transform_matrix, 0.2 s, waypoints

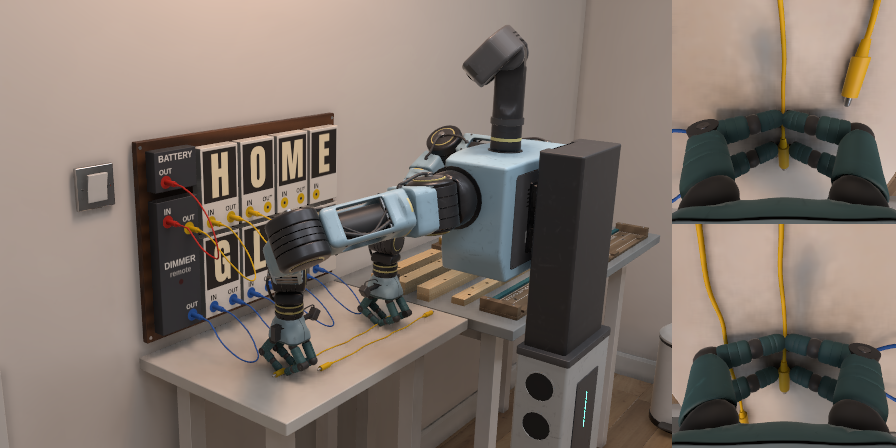R 354 -27 -8, 0 1 -100, 100 0 0, 0, tips 19 -6 109, 19 8 109, -19 13 108, -19 -13 108. L 355 308 -8, 1 0 -100, -100 1 -1, 0, tips 18 5 108, 19 -8 109, -19 -13 108, -19 13 108. Base. Camera -667 1423 741, 61 -75 -27, -78 -63 1
right matrix: 0.003 1.000 -0.001 0.354 1.000 -0.003 0.009 -0.027 0.009 -0.001 -1.000 -0.008; gripper: 0.000; thumb: 0.019 -0.006 0.109; index: 0.019 0.008 0.109; middle: -0.019 0.013 0.108; ring: -0.019 -0.013 0.108
left matrix: -0.007 -1.000 0.006 0.355 -1.000 0.007 -0.005 0.308 0.005 -0.006 -1.000 -0.008; gripper: 0.000; thumb: 0.018 0.005 0.108; index: 0.019 -0.008 0.109; middle: -0.019 -0.013 0.108; ring: -0.019 0.013 0.108
base: 0.000 0.000 0.000

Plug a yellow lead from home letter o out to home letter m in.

right matrix: 0.004 1.000 -0.004 0.355 1.000 -0.004 0.000 -0.028 0.000 -0.004 -1.000 -0.014; thumb: 0.019 0.006 0.097; index: 0.019 -0.011 0.090; middle: -0.019 -0.007 0.091; ring: -0.019 0.007 0.091
left matrix: -0.006 -1.000 0.002 0.356 -1.000 0.006 0.000 0.308 0.000 -0.002 -1.000 -0.014; thumb: 0.019 -0.007 0.097; index: 0.019 0.011 0.090; middle: -0.019 0.007 0.091; ring: -0.019 -0.007 0.091
